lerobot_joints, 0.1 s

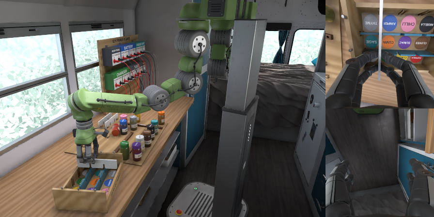R joints 80 -17 76 58 109 161 27, 150 -594 170, 0 0 -100, 100 2 0, 126, tips 18 -74 147, 18 74 147, -18 74 147, -18 -74 147. L joints 60 3 57 43 133 131 9, 318 611 97, 0 -1 -100, -45 89 0, 0, tips 18 7 146, 18 -8 146, -18 -8 146, -18 7 146. Torso joints 706. Base. Camera -350 1139 634, 48 -79 -37, -85 -52 0
{"right_j1.pos": 80.1, "right_j2.pos": -16.5, "right_j3.pos": 75.5, "right_j4.pos": 58.0, "right_j5.pos": 108.8, "right_j6.pos": 160.6, "right_j7.pos": 27.4, "right_grip.pos": 100, "right_thumb_x.pos": 18.4, "right_thumb_y.pos": -73.9, "right_thumb_z.pos": 146.7, "right_index_x.pos": 18.4, "right_index_y.pos": 73.7, "right_index_z.pos": 146.7, "right_middle_x.pos": -18.4, "right_middle_y.pos": 73.7, "right_middle_z.pos": 146.7, "right_ring_x.pos": -18.4, "right_ring_y.pos": -73.7, "right_ring_z.pos": 146.7, "left_j1.pos": 60.2, "left_j2.pos": 3.1, "left_j3.pos": 57.1, "left_j4.pos": 43.3, "left_j5.pos": 132.8, "left_j6.pos": 130.6, "left_j7.pos": 9.3, "left_grip.pos": 0, "left_thumb_x.pos": 18.4, "left_thumb_y.pos": 7.0, "left_thumb_z.pos": 146.0, "left_index_x.pos": 18.4, "left_index_y.pos": -7.9, "left_index_z.pos": 146.0, "left_middle_x.pos": -18.4, "left_middle_y.pos": -8.0, "left_middle_z.pos": 146.1, "left_ring_x.pos": -18.4, "left_ring_y.pos": 7.0, "left_ring_z.pos": 146.5, "t1.pos": 705.7, "forward.pos": 0.0, "left.pos": 0.0, "turn_left.pos": 0.0}

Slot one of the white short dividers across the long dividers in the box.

{"right_j1.pos": 80.1, "right_j2.pos": -16.5, "right_j3.pos": 75.5, "right_j4.pos": 58.0, "right_j5.pos": 108.8, "right_j6.pos": 160.6, "right_j7.pos": 27.4, "right_grip.pos": 100, "right_thumb_x.pos": 18.4, "right_thumb_y.pos": -73.8, "right_thumb_z.pos": 146.7, "right_index_x.pos": 18.4, "right_index_y.pos": 73.6, "right_index_z.pos": 146.7, "right_middle_x.pos": -18.4, "right_middle_y.pos": 73.6, "right_middle_z.pos": 146.7, "right_ring_x.pos": -18.4, "right_ring_y.pos": -73.6, "right_ring_z.pos": 146.7, "left_j1.pos": 59.9, "left_j2.pos": 3.1, "left_j3.pos": 55.6, "left_j4.pos": 44.2, "left_j5.pos": 133.8, "left_j6.pos": 128.6, "left_j7.pos": 10.8, "left_grip.pos": 0, "left_thumb_x.pos": 18.4, "left_thumb_y.pos": -10.0, "left_thumb_z.pos": 136.7, "left_index_x.pos": 18.4, "left_index_y.pos": 16.4, "left_index_z.pos": 131.6, "left_middle_x.pos": -18.4, "left_middle_y.pos": 17.3, "left_middle_z.pos": 131.7, "left_ring_x.pos": -18.4, "left_ring_y.pos": -19.2, "left_ring_z.pos": 131.1, "t1.pos": 705.7, "forward.pos": 0.0, "left.pos": 0.1, "turn_left.pos": 0.0}
